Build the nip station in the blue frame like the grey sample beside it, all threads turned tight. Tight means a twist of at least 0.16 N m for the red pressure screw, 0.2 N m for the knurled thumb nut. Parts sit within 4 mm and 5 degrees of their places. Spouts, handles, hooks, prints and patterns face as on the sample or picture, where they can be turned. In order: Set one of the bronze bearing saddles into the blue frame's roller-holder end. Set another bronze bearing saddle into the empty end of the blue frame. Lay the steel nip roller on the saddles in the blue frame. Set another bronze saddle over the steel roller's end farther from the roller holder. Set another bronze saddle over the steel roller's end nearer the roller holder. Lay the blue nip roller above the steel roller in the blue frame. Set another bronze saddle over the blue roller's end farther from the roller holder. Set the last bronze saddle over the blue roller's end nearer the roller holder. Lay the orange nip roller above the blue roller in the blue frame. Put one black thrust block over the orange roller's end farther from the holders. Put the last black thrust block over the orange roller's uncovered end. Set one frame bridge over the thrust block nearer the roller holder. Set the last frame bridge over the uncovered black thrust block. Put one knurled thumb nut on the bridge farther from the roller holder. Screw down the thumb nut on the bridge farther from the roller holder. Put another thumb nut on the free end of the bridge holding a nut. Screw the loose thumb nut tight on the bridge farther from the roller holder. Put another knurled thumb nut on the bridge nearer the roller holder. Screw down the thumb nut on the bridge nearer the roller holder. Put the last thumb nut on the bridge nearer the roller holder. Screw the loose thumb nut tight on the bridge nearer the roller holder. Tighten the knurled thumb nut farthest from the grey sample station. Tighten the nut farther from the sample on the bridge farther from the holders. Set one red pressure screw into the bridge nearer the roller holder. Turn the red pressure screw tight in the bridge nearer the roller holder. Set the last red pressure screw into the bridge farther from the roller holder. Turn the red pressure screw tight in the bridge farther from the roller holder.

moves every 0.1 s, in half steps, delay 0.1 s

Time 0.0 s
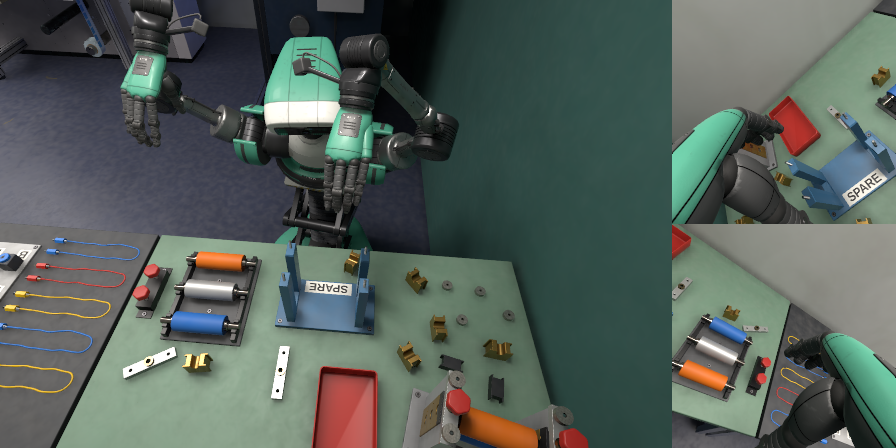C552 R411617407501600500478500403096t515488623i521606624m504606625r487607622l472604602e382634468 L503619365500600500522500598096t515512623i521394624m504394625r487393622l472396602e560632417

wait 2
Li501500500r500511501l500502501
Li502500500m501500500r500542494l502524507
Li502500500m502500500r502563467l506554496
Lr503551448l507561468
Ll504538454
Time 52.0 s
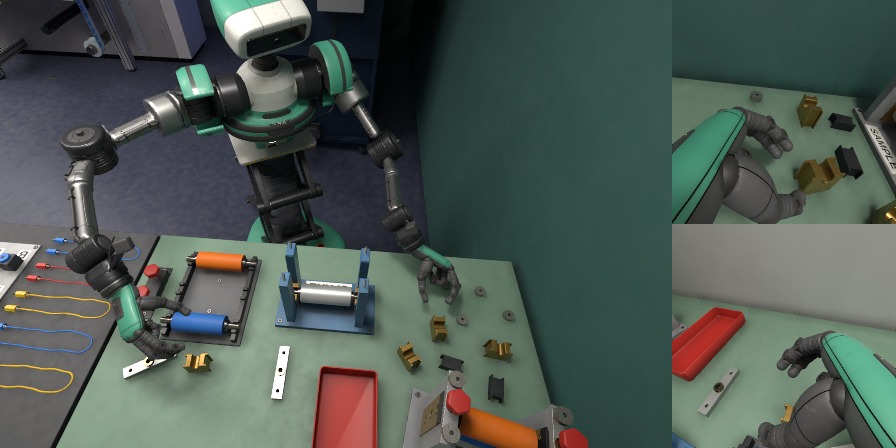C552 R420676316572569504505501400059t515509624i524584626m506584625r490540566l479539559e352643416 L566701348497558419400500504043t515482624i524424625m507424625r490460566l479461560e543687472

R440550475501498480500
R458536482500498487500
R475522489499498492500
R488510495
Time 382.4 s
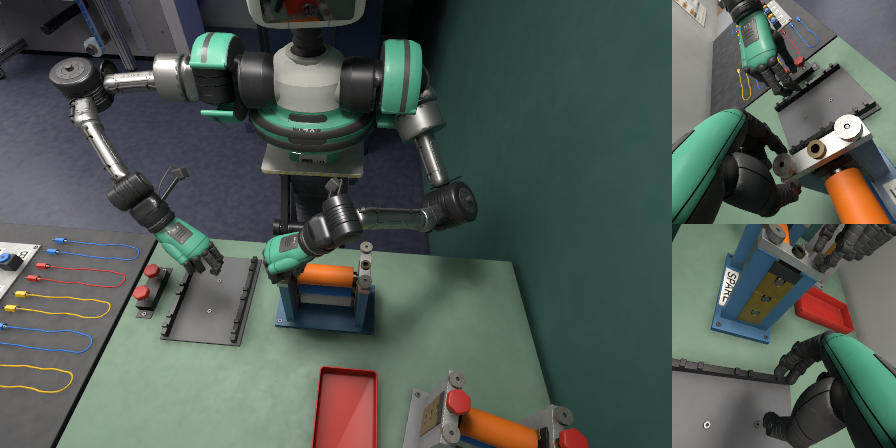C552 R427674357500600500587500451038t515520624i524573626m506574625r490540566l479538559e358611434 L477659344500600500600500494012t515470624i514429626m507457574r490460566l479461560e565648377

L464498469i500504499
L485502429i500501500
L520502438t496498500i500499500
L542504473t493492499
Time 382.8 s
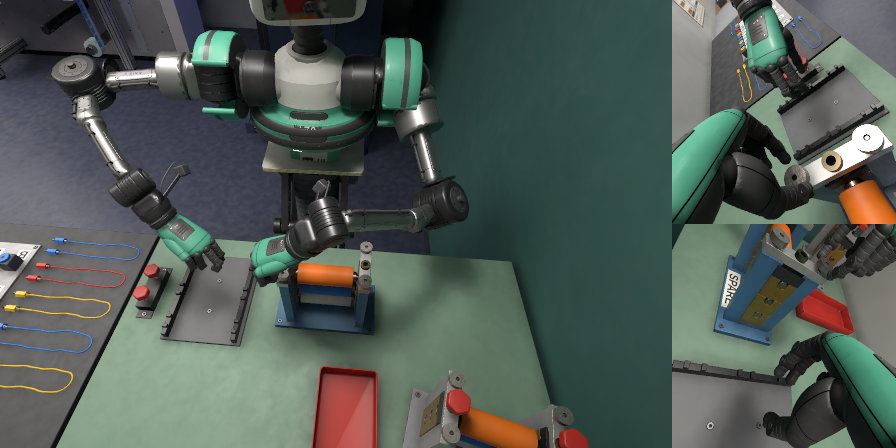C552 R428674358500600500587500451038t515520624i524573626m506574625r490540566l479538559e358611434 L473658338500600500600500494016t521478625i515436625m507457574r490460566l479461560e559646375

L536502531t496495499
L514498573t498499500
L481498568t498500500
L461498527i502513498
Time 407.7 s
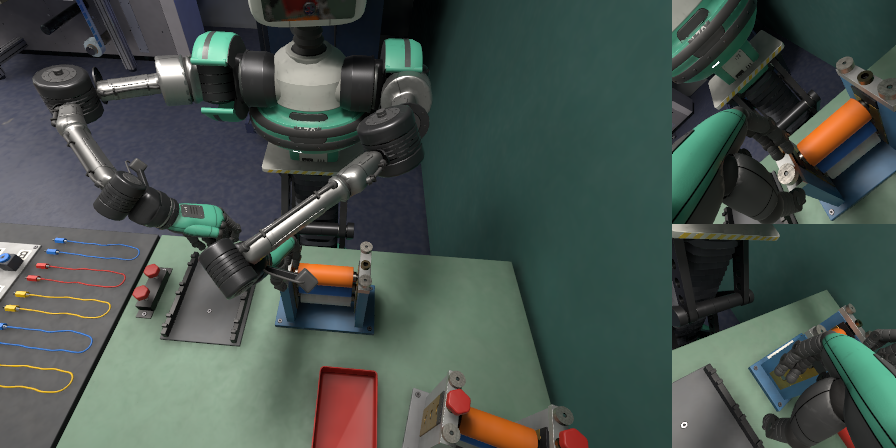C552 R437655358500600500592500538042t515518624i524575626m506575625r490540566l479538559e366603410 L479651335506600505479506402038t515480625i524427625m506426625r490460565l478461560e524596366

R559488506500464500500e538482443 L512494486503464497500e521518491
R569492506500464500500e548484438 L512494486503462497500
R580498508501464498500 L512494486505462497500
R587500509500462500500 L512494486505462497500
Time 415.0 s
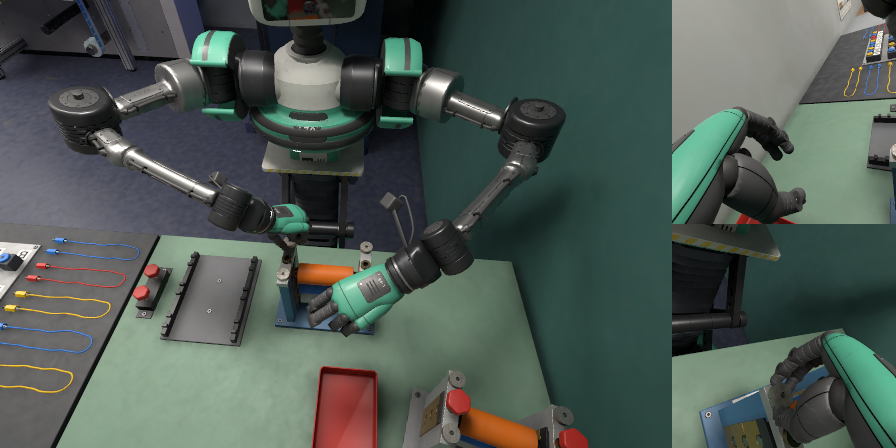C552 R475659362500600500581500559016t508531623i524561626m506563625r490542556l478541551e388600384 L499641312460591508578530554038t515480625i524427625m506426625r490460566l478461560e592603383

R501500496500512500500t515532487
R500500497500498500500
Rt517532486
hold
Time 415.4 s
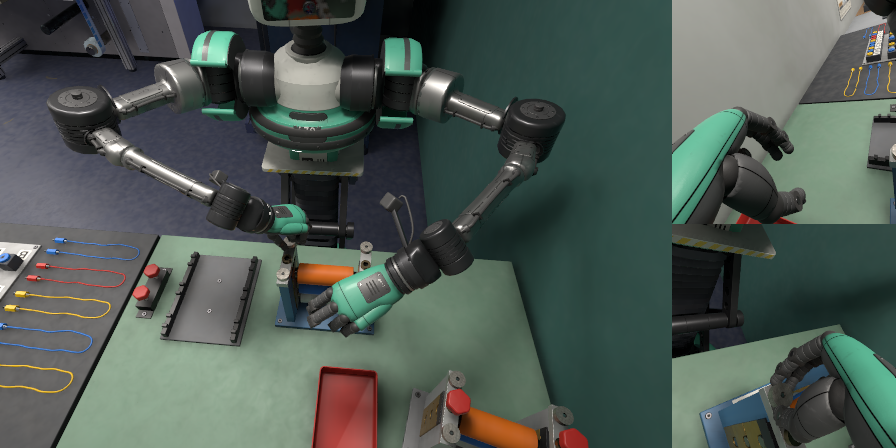C552 R475659362500600501581500558016t508531623i524561626m506563625r490543556l478541551e387600385 L499641312460591508578530554038t515480625i524427625m506426625r490460566l478461560e592603383

hold
Rt518532486i496481492
L500496500
L500486500
L500474500
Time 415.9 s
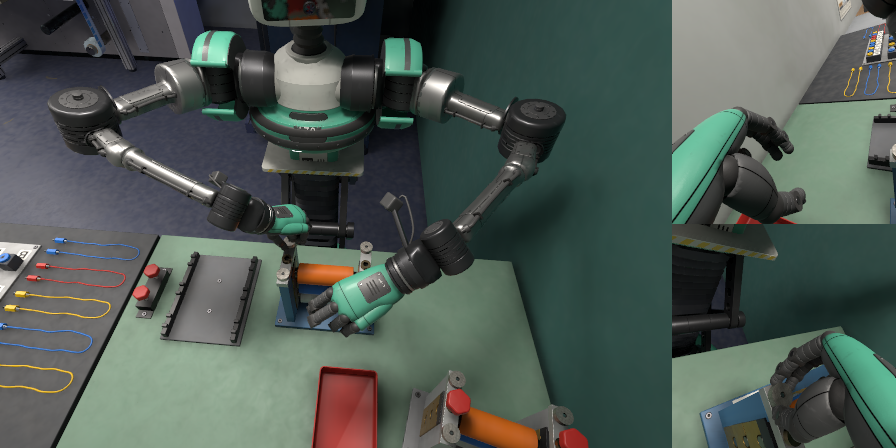C552 R475659362500600501581500558016t509531623i524561626m506563625r490543556l478541551e387600385 L499641312460591508578530554038t515480625i524427625m506426625r490460566l478461560e592603383

Rt519532485 L500456500
L501446498
L500456500
Rt520533485 L500470500
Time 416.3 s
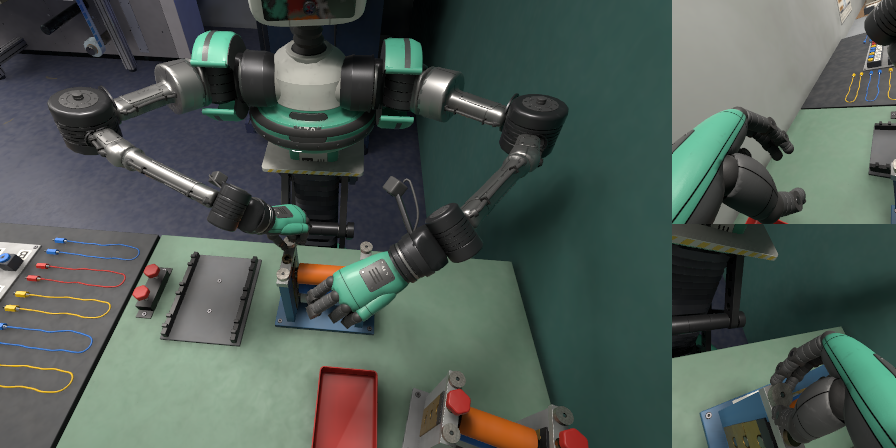C552 R475659362500600501581500559016t509531623i524561626m506563625r490543556l478541551e387600385 L499631312460591508578530554038t515480625i524427625m506426625r490460566l478461560e592600383

hold
hold
L498500499
R500500500
Rt513522492i497487495m499489495
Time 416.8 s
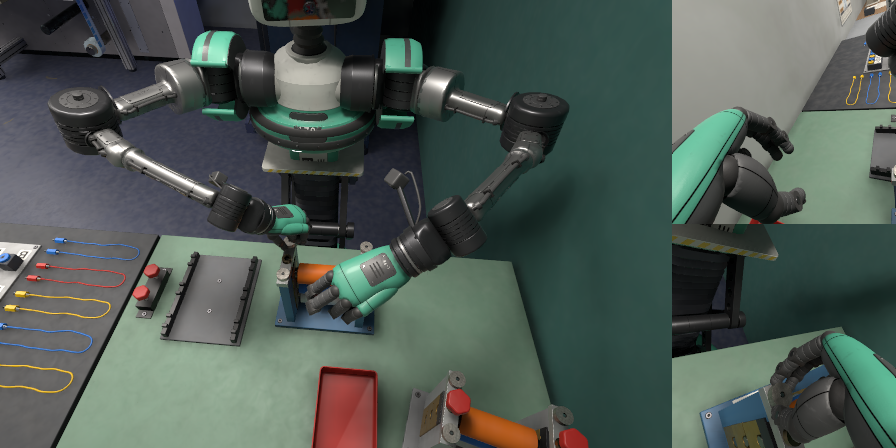C552 R475659362500600501581500559016t510531623i524561626m506563625r490543556l478541551e388600384 L499629312460591508578530554038t515480625i524427625m506426625r490460566l478461560e591599383

Rt504505499i499497499m500497499
Rt500499500i500501500m500501500
Rt501499500i500502500m500501500
Rt501498500i500502500m500502500
Rt501498500i500502500m500502500
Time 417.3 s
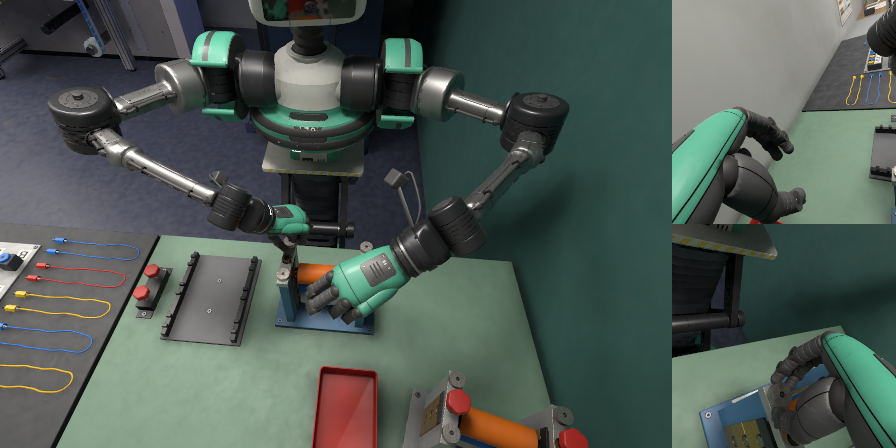C552 R476659362500600501581500558021t509529623i524563626m506565625r490543556l478541551e387600385 L499629312460591508578530554038t515480625i524427625m506426625r490460566l478461560e591599383

Rt502494500i500508499m500507499r500499502l500499501
Rt504491501i499510500m500509500r500500504l501497503
Rt504493501m500507500r500499504l501498505
Rt503497501i500503500m501502501r500498507
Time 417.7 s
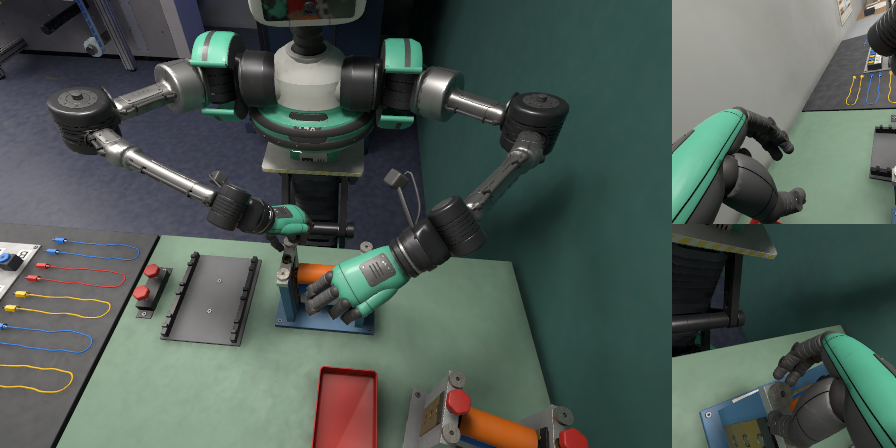C552 R475659362500600501582500558036t512522624i524572626m506573625r490542559l479539553e387600385 L499629312460591508578530554038t515480625i524427625m506426625r490460566l478461560e591599383

Rt502500500r500498505l500500502
Rm500499500r500499504l500501503
Rt501500500r500500502
R500498500r500500502l500500503
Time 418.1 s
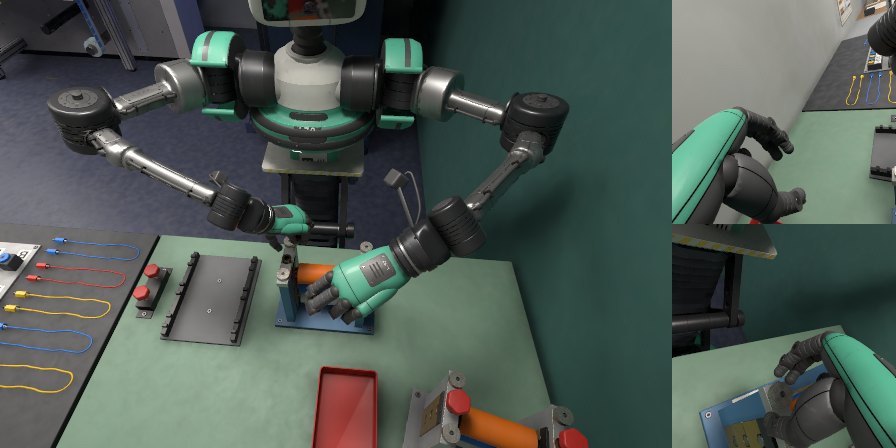C552 R475659362500600501582500558038t514521624i524573625m506573625r490540565l479539557e387600385 L499629312460591508578530554038t515480625i524427625m506426625r490460566l478461560e591599383

R500496500
R500494500
R500490500
R500478500
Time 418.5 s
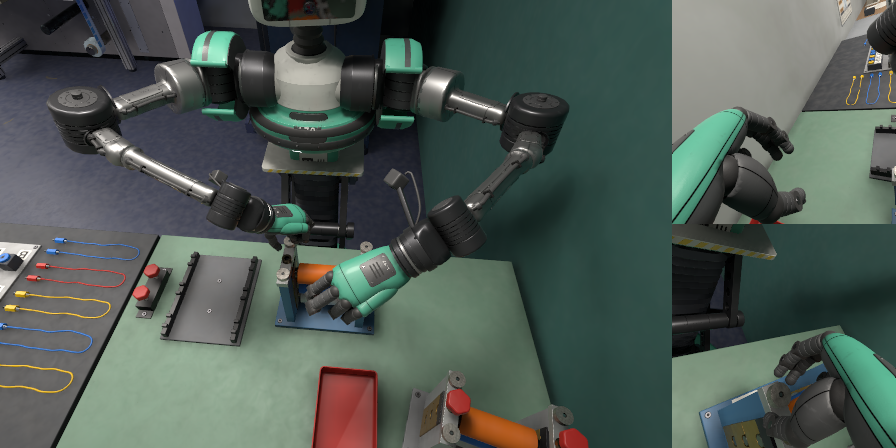C552 R475659362500600501582500558038t515520624i524573625m506573625r490540566l478539559e387600385 L499629312460591508578530554038t515480625i524427625m506426625r490460566l478461560e591599383

R500468500
R499470502
R500478500
R502488501
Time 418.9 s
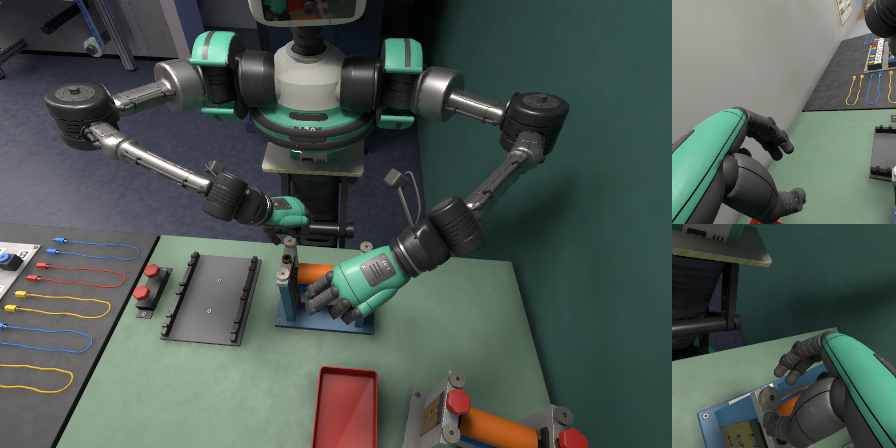C552 R475653362500600500582500558038t515520624i524573625m506573625r490540566l478539559e387598385 L499629312460591508578530554038t515480625i524427625m506426625r490460566l478461560e591599383

hold
hold
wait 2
Re494528498
Re495548496
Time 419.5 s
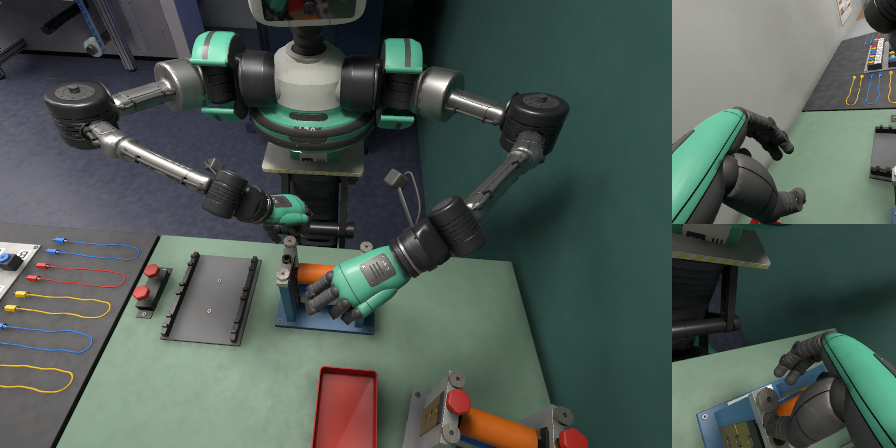C552 R476652362500600501582500558038t515520624i524573625m506573625r490540566l478539559e387598385 L499629312460591508578530554038t515480625i524427625m506426625r490460566l478461560e591599383

R500500500e498550496 Le500492503
Re501550496
hold
hold
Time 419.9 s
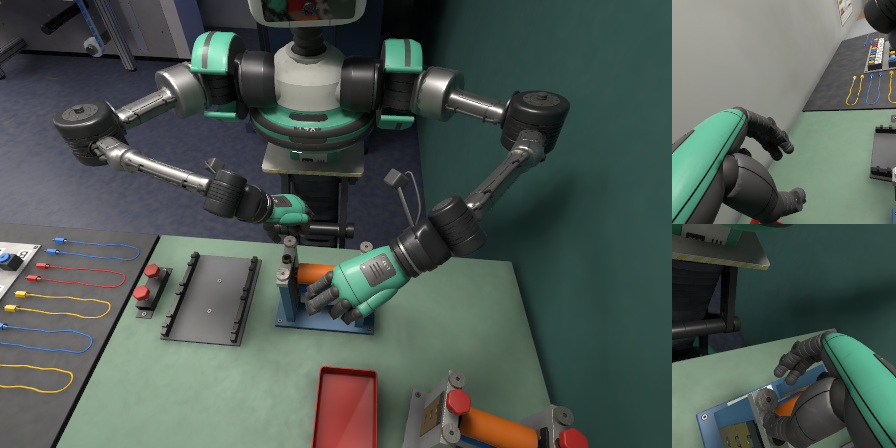C552 R475652362500600500582500558038t515520624i524573625m506573625r490540566l478539559e386608385 L499628312460591508578530554038t515480625i524427625m506426625r490460566l478461560e591598384

hold
hold
R510498501500502500500t500498500i500502500m500502500
R523496498500504500500
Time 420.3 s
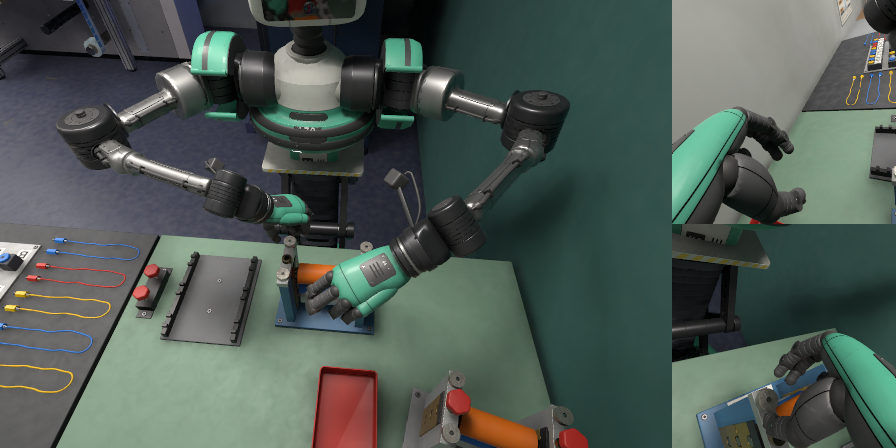C552 R476652362500600500582500557038t515520624i524573625m506573625r490540566l478539559e387609384 L499629312460591508578530554038t515480625i524427625m506426625r490460566l478461560e591598384

R545492497498508499500
R566490494498514499500
R583492492500518500500
R594496492500520500500
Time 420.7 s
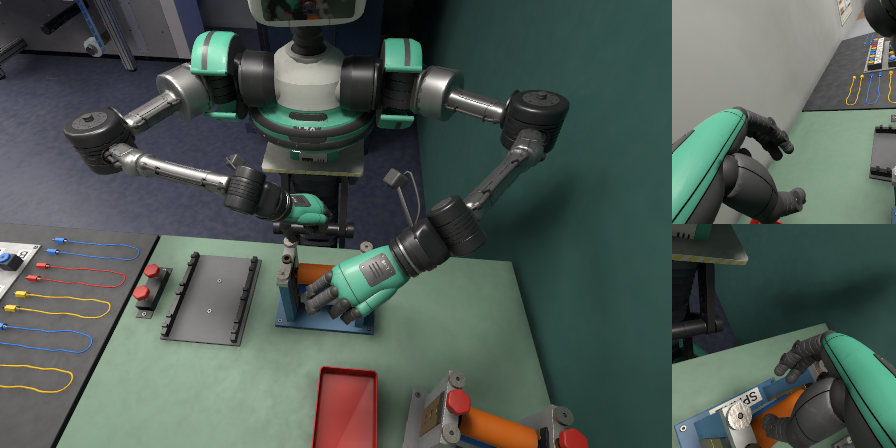C552 R487650361500600500586500551042t514518624i524575625m506575625r490540566l478539559e392609381 L499629312460591508578530554038t515480625i524427625m506426625r490460566l478461560e591598384

R599502490497520500500e570486468
R599508490496520499500e572486472
R587510494497518497500e564492478
R572512493498516499500e553496485
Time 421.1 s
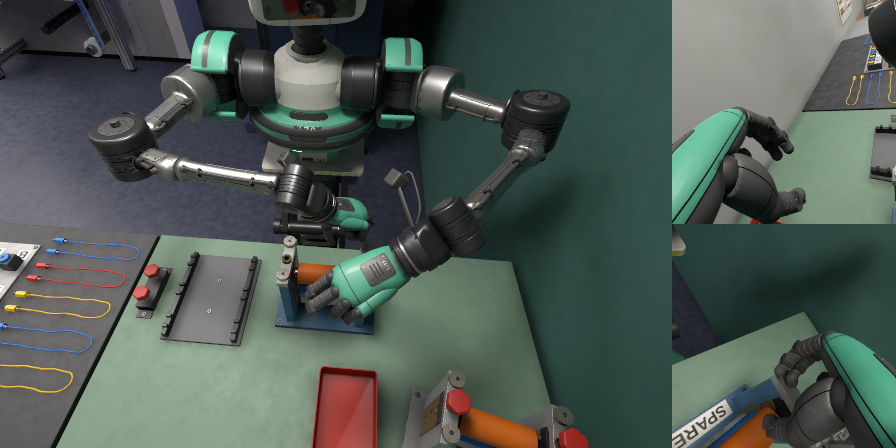C552 R508651358499600500593501538042t514518624i524575625m506575625r490540566l478539559e407606373 L499629312460591508578530554038t515480625i524427625m506426625r490460566l478461560e591598384

R549510495498512499500
R530506496498508499500
R514504499
hold
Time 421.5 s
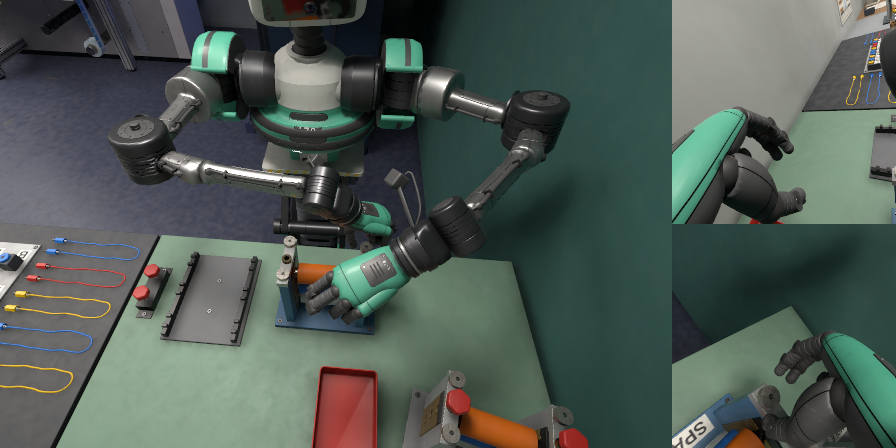C552 R518653357500600500595501531042t514518624i524575625m506575625r490540566l478539559e416606371 L499629312460591508578530554038t515480625i524427625m506426625r490460566l478461560e591598384

hold
hold
R497502500
R500508500
R500510500
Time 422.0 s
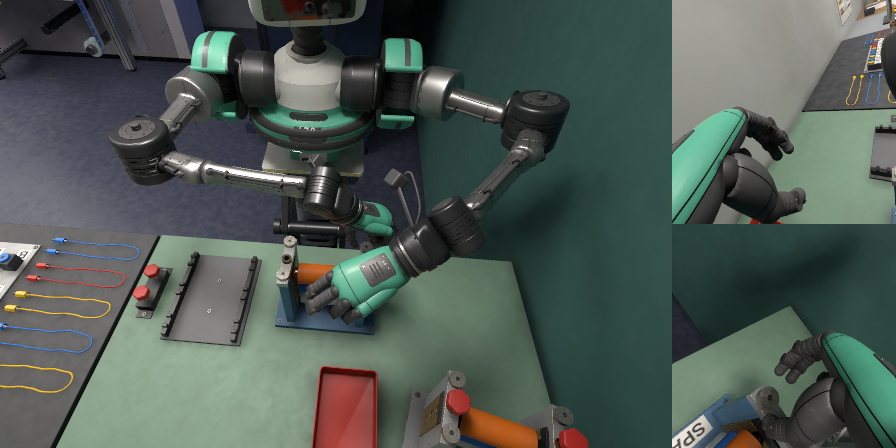C552 R518653357500600499595500531042t514518624i524575625m506575625r490540566l478539559e417606371 L499629312460591508578530554038t515480625i524427625m506426625r490460566l478461560e591598384

R500510500
R499512502
R499512502
R500510500
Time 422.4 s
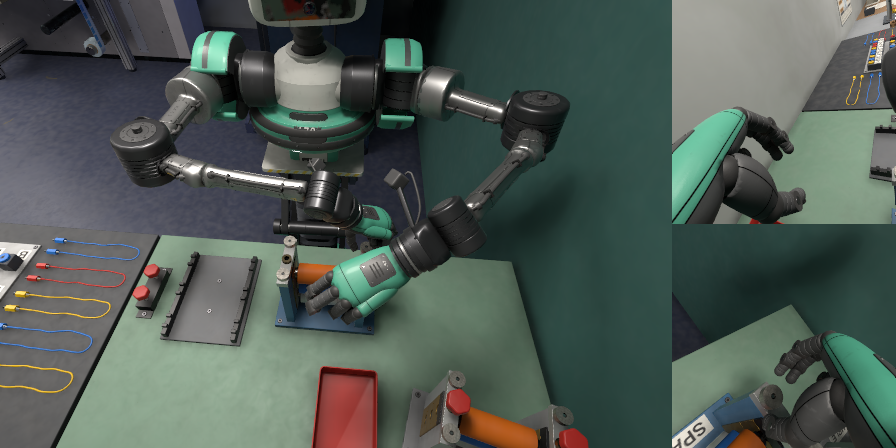C552 R518656357500600500595500531042t514518624i524575625m506575625r490540566l478539559e417607371 L499629312460591508578530554038t515480625i524427625m506426625r490460566l478461560e591598384

R500510500
R500510500
hold
hold
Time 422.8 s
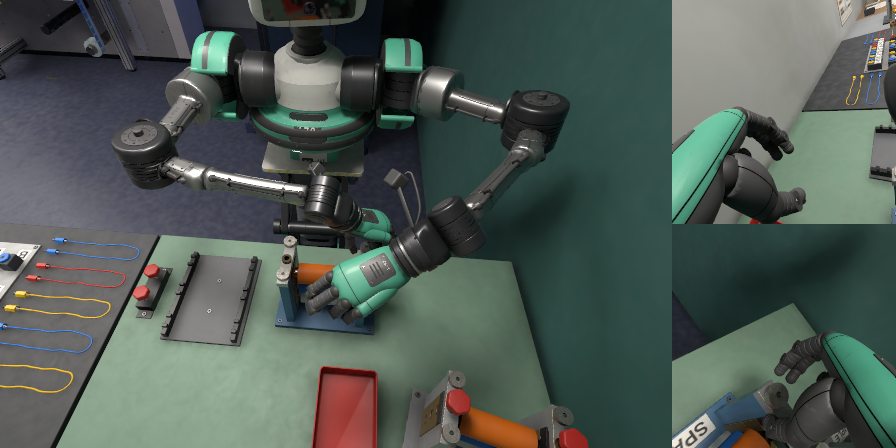C552 R518658357500600500595500531042t514518624i524575625m506575625r490540566l478539559e417609371 L499629312460591508578530554038t515480625i524427625m506426625r490460566l478461560e591598384

R500500500t501501500i500499500m500499500
R497502500t501507500i500493500m500494500
R497504500t500512500i500488500m500488500
Rt500512500i500487500m500488500
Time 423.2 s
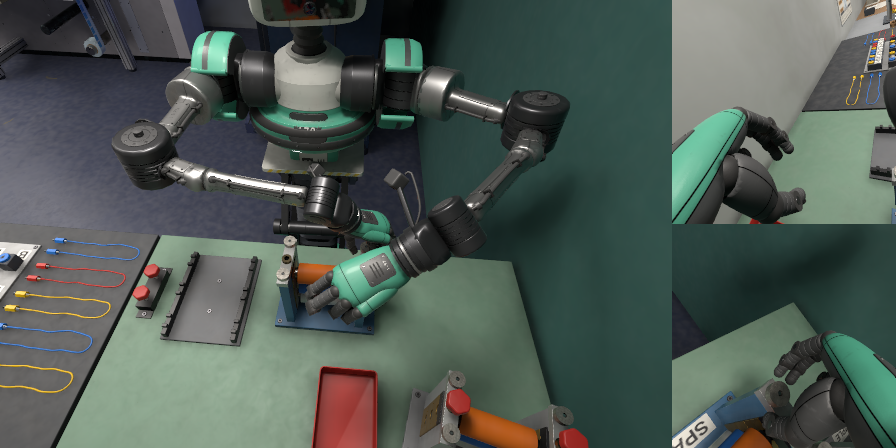C552 R517659357500600499595500530034t515522624i524571626m506572625r490540566l478539559e417609371 L499629312460591508578530554038t515480625i524427625m506426625r490460566l478461560e591598384

Rt500511500i500488500m500488500
Rt500501499i499497499m500499499
R497502500t501506497i498497498m500497497r500500498l501500499
Rt501511497i498495498m500495497r500500497l501500498
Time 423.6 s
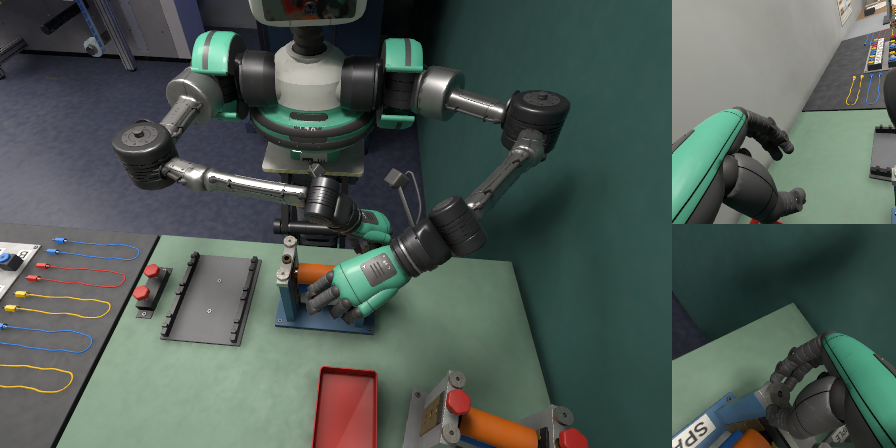C552 R518659357500600499595500530021t515528625i524564626m506564626r490540566l478539559e416609371 L499629312460591508578530554038t515480625i524427625m506426625r490460566l478461560e591598384

Rt501514497i499491498m500491498l501500497
Rt501514497i499490498m500490498r500500497
Rt501514496i499489497l500501498
Rt501516495m500489496r500501498
Rt501517495i498489497r500501498l500501499
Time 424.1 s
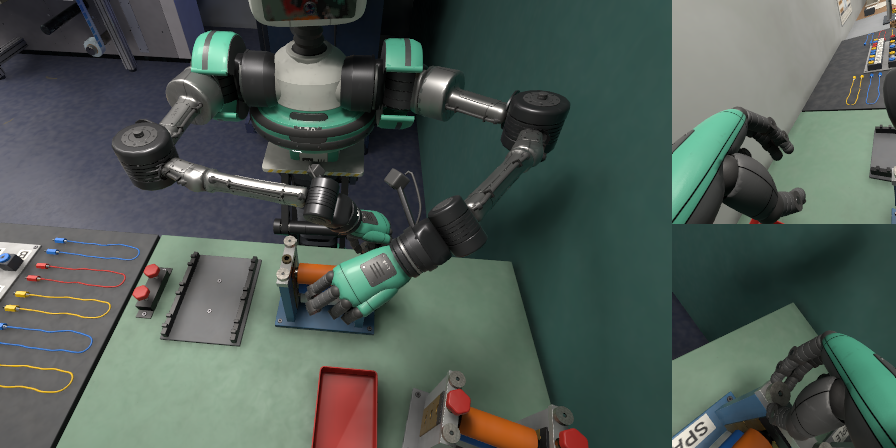C552 R518659357500600500595500530018t515530624i525563626m506564626r490540562l479540556e416609371 L499629312460591508578530554038t515480625i524427625m506426625r490460566l478461560e591598384

R497500500500506500500t501518495l500500499
R497500500500514500500t501519494i497488497m499488495
R497502500500522500500t502520493r500500499l500500499e486480504
R497502500499528502500t503521493i497487496m499487495
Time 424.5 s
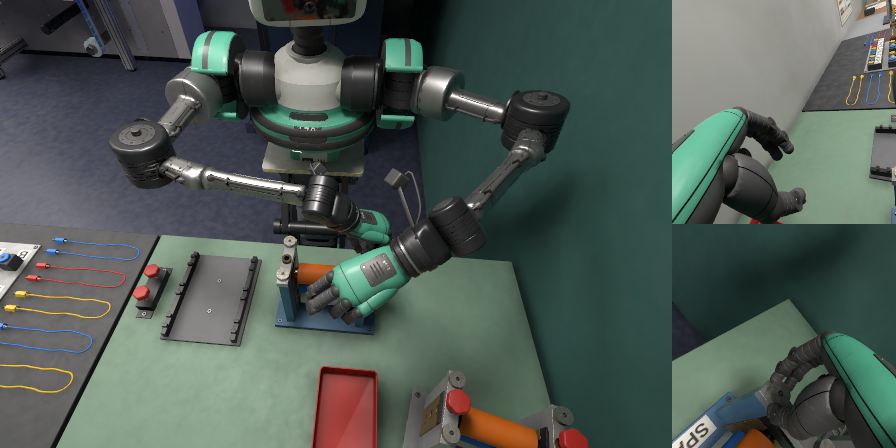C552 R518659357500600500597500524017t514531624i525563626m506564626r490541561l479540555e415608371 L499629312460591508578530554038t515480625i524427625m506426625r490460566l478461560e591598384

R498502499499532502500t504522492m500487494r499501499
R498502496500534500500t505523492m500486494
R498502496498534499500t507524491i497487495m500485493r500501499l500501499
R497502495497532500500t509525491i497487495r500500499
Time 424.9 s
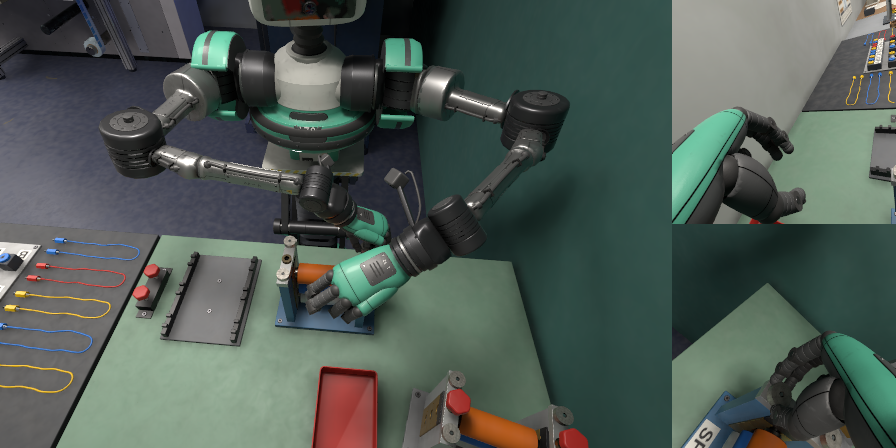C552 R518659358500600500600500501016t510531624i525561626m506564626r490542560l478540554e413603372 L499629312460591508578530554038t515480625i524427625m506426625r490460566l478461560e591598384

R497500495499532502500t511526490i497487495m499484493
R497500492500534500500t512527490i497486495m498482492r500500499e500466506
R497500492500526500500t513528489l501500499e500468506
R497500495499518502500t514529488i496484494r500501499e503482503
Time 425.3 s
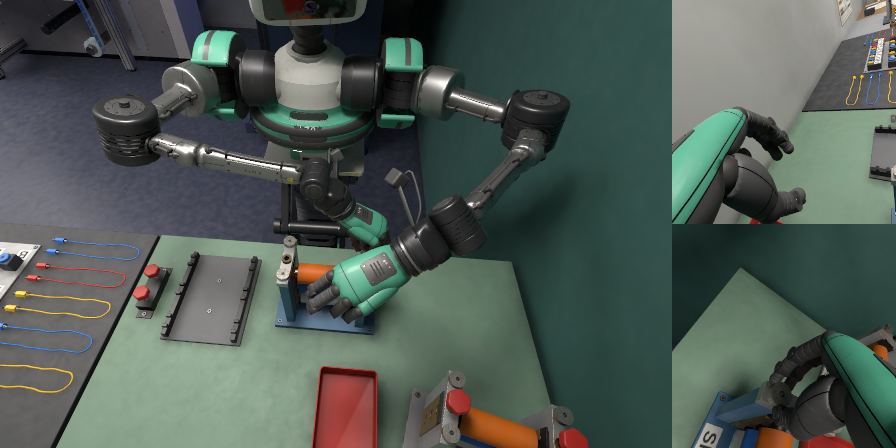C552 R518659358501600500598499479015t510532624i526562626m506562626r490542558l478541553e412597373 L499629312460591508578530554038t515480625i524427625m506426625r490460566l478461560e591598384

R497500497499514502500
R499500502500512500500t512530487i495480492r500501499l500500499
R500500503500512500500t512531486i494478491m501490495r500500499
R500500503500512500500
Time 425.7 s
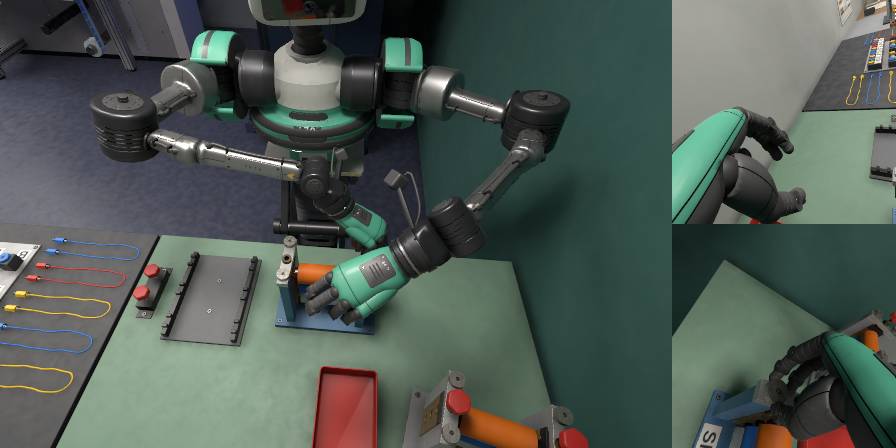C552 R517659357500600500595500469012t512533623i527563626m505557624r490543558l479541552e412595373 L499629312460591508578530554038t515480625i524427625m506426625r490460566l478461560e591598384

R500500503497520500500t512532486i493477491m501489495r500500499
R500500503497526500500e507478504
R500500503500524500500
R499500504500516500500t514531486m499490495l500501499
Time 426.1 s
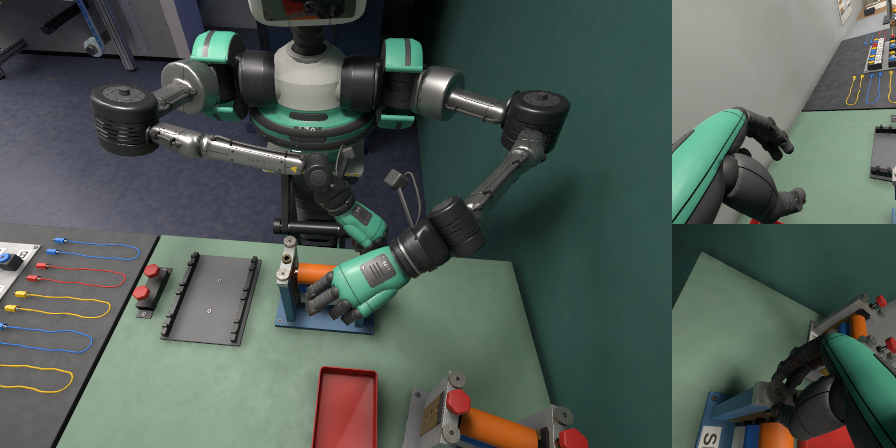C552 R517659356500600499590499456011t512534624i521564626m506555623r490543557l478541552e413592374 L499629312460591508578530554038t515480625i524427625m506426625r490460566l478461560e591598384

R502498507500512500500t513529487i499477491m499494497
R503498508500510500500
R505498510500510500500t511528488m500499500r499501499
R505498510500512500500t511527488m500502501
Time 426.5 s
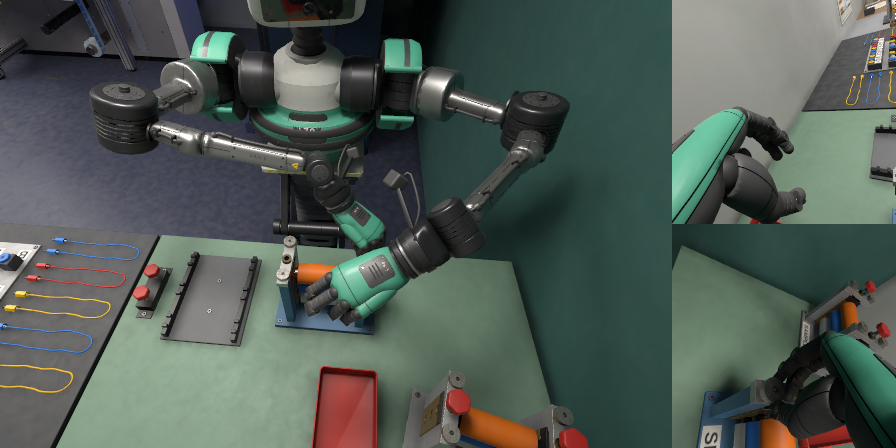C552 R517659356500600499586499448008t513535623i522564626m506551621r490543556l478542551e414591374 L499629312460591508578530554038t515480625i524427625m506426625r490460566l478461560e591598383

R505498510500520500500t512526489e513488500
R505498510500524500500t512525489i499479492m500502501e518486500
R506498508500518500500
Rt513524490i497478491
